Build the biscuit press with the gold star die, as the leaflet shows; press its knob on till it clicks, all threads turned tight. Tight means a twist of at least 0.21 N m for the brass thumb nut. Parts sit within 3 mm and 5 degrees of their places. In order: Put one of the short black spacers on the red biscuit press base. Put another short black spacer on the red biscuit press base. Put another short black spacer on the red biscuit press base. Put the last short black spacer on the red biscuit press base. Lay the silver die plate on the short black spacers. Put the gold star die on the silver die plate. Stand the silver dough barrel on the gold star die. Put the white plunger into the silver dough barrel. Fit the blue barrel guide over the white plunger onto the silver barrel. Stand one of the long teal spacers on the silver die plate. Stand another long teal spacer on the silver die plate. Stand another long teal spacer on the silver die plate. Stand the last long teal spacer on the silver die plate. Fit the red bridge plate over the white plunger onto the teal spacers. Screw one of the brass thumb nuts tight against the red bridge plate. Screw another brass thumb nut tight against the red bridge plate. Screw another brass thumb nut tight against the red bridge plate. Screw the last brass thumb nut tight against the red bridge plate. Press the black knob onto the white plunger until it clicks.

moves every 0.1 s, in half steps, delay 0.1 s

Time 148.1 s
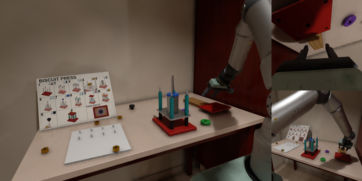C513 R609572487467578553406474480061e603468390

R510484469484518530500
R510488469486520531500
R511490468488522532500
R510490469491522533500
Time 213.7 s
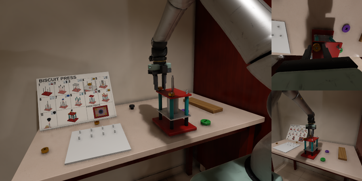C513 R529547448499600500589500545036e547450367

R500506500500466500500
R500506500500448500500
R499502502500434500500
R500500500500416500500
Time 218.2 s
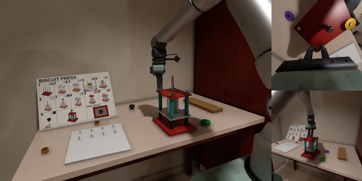C513 R529548448500600500452500412026e571451377

R501500498498608499500
R501500498498610499500
R501500498500610500500
R501500498500610500500
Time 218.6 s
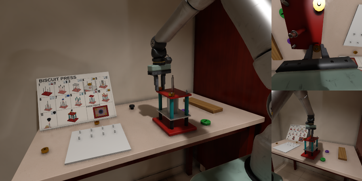C513 R529548448501600500406500466026e566451375

R501500498500608500500
R501500498500608500500
R501500498500610500500
R501500498500610500500
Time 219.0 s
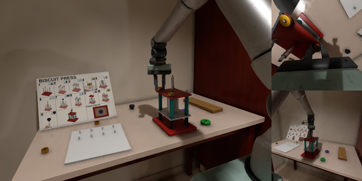C513 R529548448500600500412501547026e561450373

R501500498500608500500
R501500498500608500500
R500500500500610500500e484498492
R500498500500610500500
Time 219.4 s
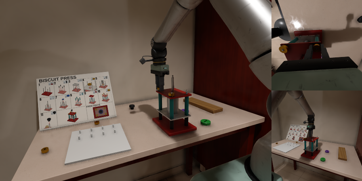C513 R529548448500600499476501597026e555450371

R500498500500610500500
R500498500502608501500
R500498500502604501500
R500498500500596500500
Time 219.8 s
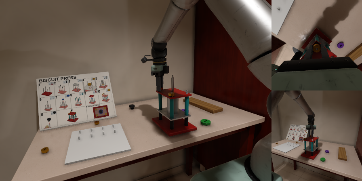C513 R528548448499600500563500577026e549450369

R500498500500570500500
R500498500500532500500
hold
hold
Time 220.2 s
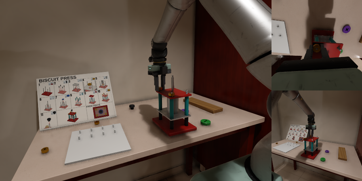C513 R528548448499600500589500545026e547451368

R500498500500500500500
hold
R500498500500500500510
hold
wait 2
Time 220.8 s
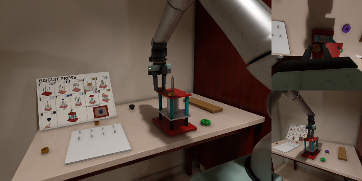C513 R529548448499600500589500545036e547451368

R501502498500480500500
R501500498500444500500
R500500500500414500500
R500500500500398500500
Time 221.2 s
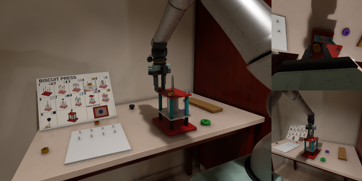C513 R528548448499600500579500561036e548450368

R500500500500394500500
R500500500500392500500
R500500500500390500500
R500500500500390500500
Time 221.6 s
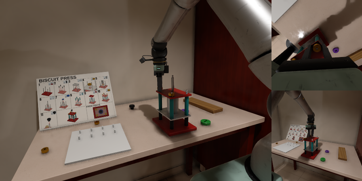C513 R528548448500600500500500600036e555450371

R500500500500392500500e530500512
R500500500500392500500
R502500501500392500500
R500500500500392500500
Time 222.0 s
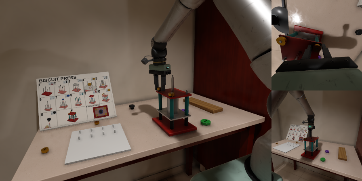C513 R529548448500600500434500575036e559450372

R500500500500390500500
R500500500500390500500
R500502500500392500500
R500502500500392500500
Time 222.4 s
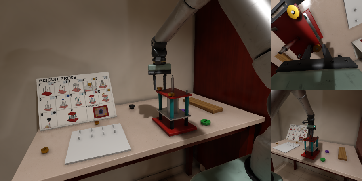C513 R529548448500600500400500501036e564450374

R500500500500390500500
R500500500501390498500
R500500500501392498500e529508514
R500500500500392500500
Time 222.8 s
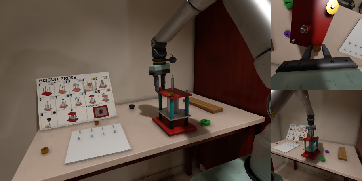C513 R529548448500600500432500426036e569451377

R502500501500390500500
R500500500500390500500
R498500499500392500500
R500500500500392500500
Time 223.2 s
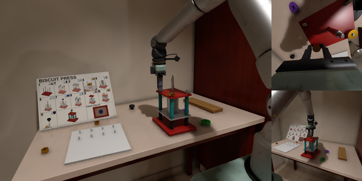C513 R529548448500600501509501400036e576453379

R500500500500396500500
R500500500500404500500
R500500500500430500500
R500500500500468500500
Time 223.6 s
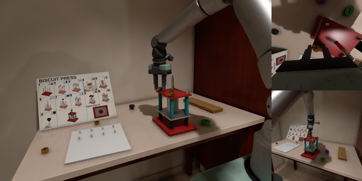C513 R529548448500600501581500441036e582456383

R500500500500492500500
hold
hold
R500500500500500500464
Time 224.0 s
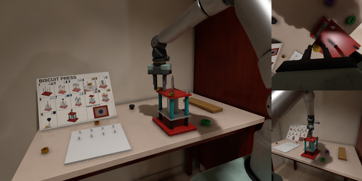C513 R529548448500600500585500448036e583456383

hold
hold
hold
R500500500500522500500
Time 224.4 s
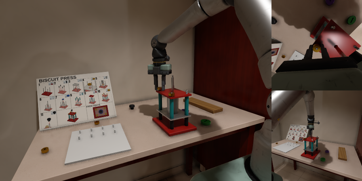C513 R528548448500600500585501448027e583456383

R500500500500558500500
R500500500500586500500
R500500500500600500500e478490489
R500500500500606500500
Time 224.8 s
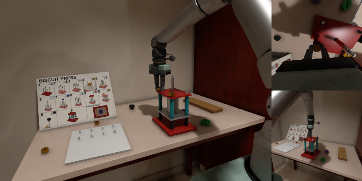C513 R528548448500600501551501414027e579454381

R500500500500608500500
R501500498500610500500
R501500498500610500500
R501500498500610500500
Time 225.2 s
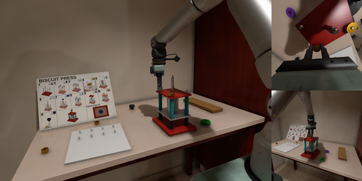C513 R528548448500600500471501404027e574452378

R501500498500608500500
R501500498500608500500
R501500498500610500500
R501498498500610500500
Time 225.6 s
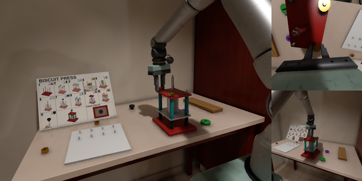C513 R528548448501600500410501457027e567451376

R501498498500608500500
R501498498500608500500
R501498498500610500500e484498492
R501498498500610500500
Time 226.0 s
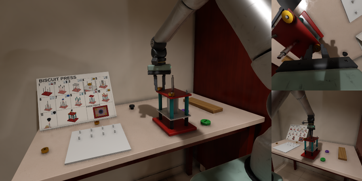C513 R529548448501600499407501538027e562450374

R501498498500610500500
R501498498500608500500
R501498498500608500500
R501498498500610500500
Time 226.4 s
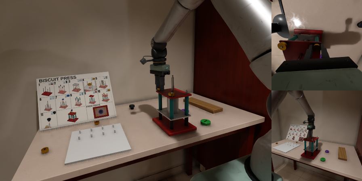C513 R529548448500600499476501597027e556450371

R500498500500610500500
R500498500500608500500
R500498500500608500500
R500498500500604500500
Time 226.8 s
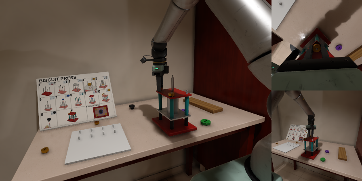C513 R529548448499600499546501589027e552450370

R500498500500598500500
R500498500500572500500
R500498500500532500500
hold
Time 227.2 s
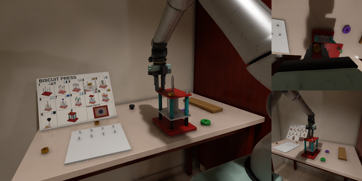C513 R529548448499600500589501545027e547451368

hold
R500498500500500500500
hold
R500498500500500500510
R500498500500500500509
hold
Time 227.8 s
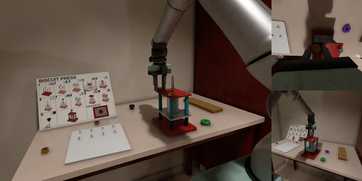C513 R528548448499600500590501545037e547451368

hold
R500500500500478500500
R500500500500442500500
R500500500500414500500
R500500500500398500500e531494510
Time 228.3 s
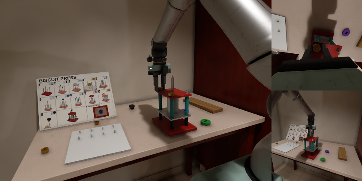C513 R528548448499600500573501569036e549451369

R500500500500392500500
R500500500500392500500
R498500499500392500500
R500500500500390500500
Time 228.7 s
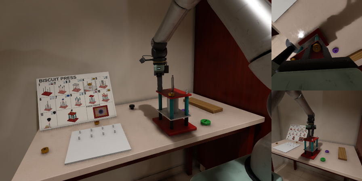C513 R529548448500600500510500599036e554450370

R502500501500390500500
R500500500500392500500
R500500500500392500500
R500500500500390500500
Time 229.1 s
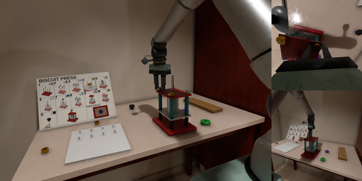C513 R528548448500600500433500574036e559450372

R501500498500390500500
R501500498500392500500
R500500500500392500500e529506514
R499502502498392499500
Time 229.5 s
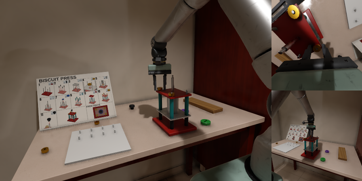C513 R529548448500600500400500500036e564450374

R502500501500392500500
R500500500500390500500
R500500500500390500500
R500500500500392500500
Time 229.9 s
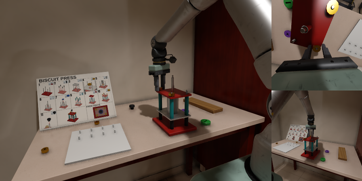C513 R529548448500600500433500426036e570451377

R501500498500392500500
R500500500500390500500
R499502502500390500500
R500500500500392500500e532512517
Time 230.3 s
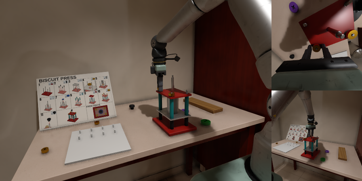C513 R529548448500600500510500400036e575453379

R500500500500396500500
R500500500500402500500
R498500499500428500500
R500500500500466500500
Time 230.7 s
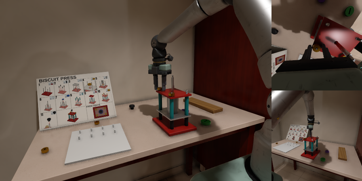C513 R529548448500600500578500437036e582456383

hold
hold
R500500500500502500464
hold
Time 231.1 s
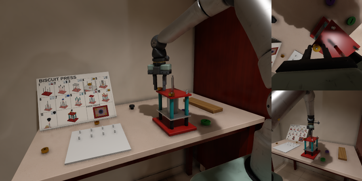C513 R529548448500600500586500450036e583456383

hold
hold
hold
hold
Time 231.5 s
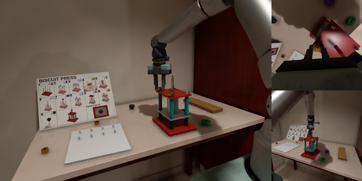C513 R528548448500600500586500449026e583456383

R500500500500506500500
R500500500500538500500
R500500500500574500500
R500500500500596500500
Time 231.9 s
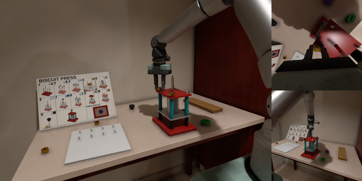C513 R528548448500600500579500439026e582456383

R500500500500606500500
R502500501500610500500
R502500501500610500500e477492487
R503500499500608500500
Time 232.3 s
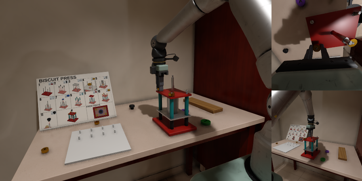C513 R528548448500600500513500401026e575453380

R501500498501608498500
R501500498501610498500
R500500500500610500500
R500500500500608500500
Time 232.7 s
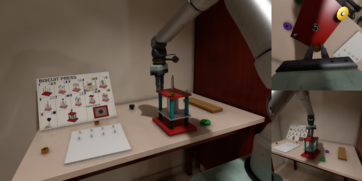C513 R529548448500600500435500424025e570451377

R500500500500608500500
R500500500500608500500
R500500500500610500500
R500500500500610500500
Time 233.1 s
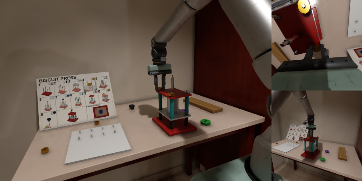C513 R529548448500600500400500496025e564450374

R500500500500608500500e483498493
R500498500500608500500
R500498500500610500500
R500498500500610500500
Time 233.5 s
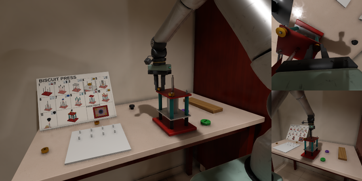C513 R528548448500600499430501571025e559450373

R502498501500608500500
R503498499500610500500
R503498499500610500500
R501498498500608500500
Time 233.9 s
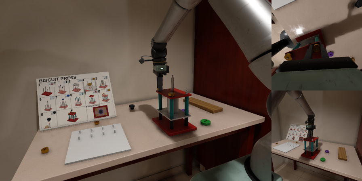C513 R528548448500600499506501600025e554450370

R501498498500608500500
R501498498500602500500
R501498498500588500500
R501498498500552500500
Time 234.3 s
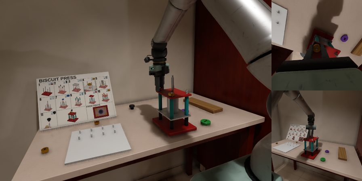C513 R528548448499600500582501558025e547451368

R501498498500518500500
hold
hold
R501498498500498500511
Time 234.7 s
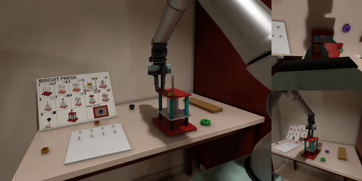C513 R528548448499600500590501544025e546451368

hold
hold
hold
R500500500500496500500
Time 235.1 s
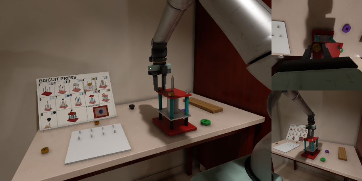C513 R528548448499600500590501545036e546451368

R500500500500476500500
R500500500500452500500
R500500500500424500500
R500500500500402500500e528496511
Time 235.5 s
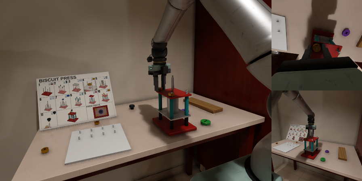C513 R528548448499600500580501560036e548451368

R500500500500394500500
R500500500500392500500
R500500500500390500500
R500500500500390500500
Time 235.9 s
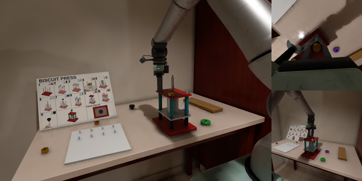C513 R528548448500600500514501599036e553450370

R500500500500392500500
R500500500500392500500
R500500500500392500500
R500500500500390500500
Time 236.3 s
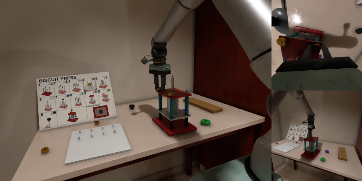C513 R529548448500600500436500577036e558450372

R500500500500390500500e530502512
R500500500500392500500
R500502500500392500500
R501502498500392500500
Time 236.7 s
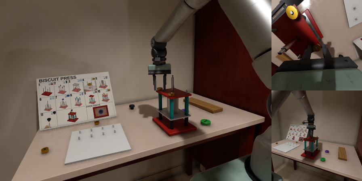C513 R529548448500600500400500504036e564450374

R500500500500392500500
R500498500500390500500
R500500500500390500500
R502500501501392498500
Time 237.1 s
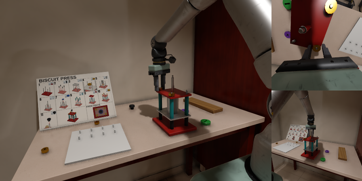C513 R528548448500600500430500428036e569451377

R500500500501392498500
R500500500500396500500e531512514
R500500500500414500500
R502500501500438500500
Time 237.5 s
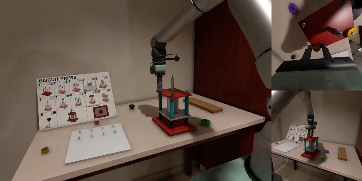C513 R528548448500600500505500400036e575453379

R498500499500466500500
hold
hold
R502500501500502500464
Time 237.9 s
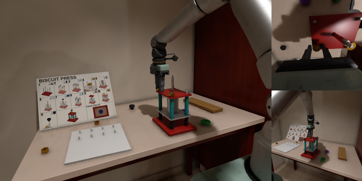C513 R528548448500600501534501406036e578454380

hold
R500500500
hold
R500500500500506500500
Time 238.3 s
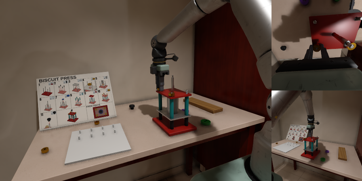C513 R529548448500600501533501406025e578454380

R500500500500536500500
R500500500500568500500
R500500500500592500500
R500500500500604500500
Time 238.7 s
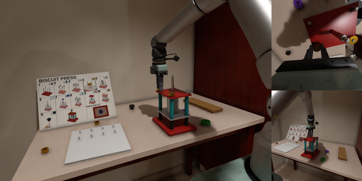C513 R529548448500600501507501400025e575453379

R500500500500608500500
R500500500500608500500
R500500500500610500500
R500500500500610500500
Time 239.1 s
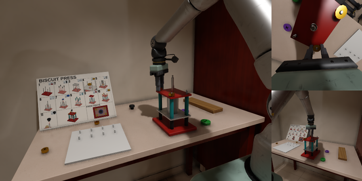C513 R529548448501600500433501426025e569451377

R500500500500608500500
R500500500500608500500
R500500500500610500500e483496493
R500500500500610500500
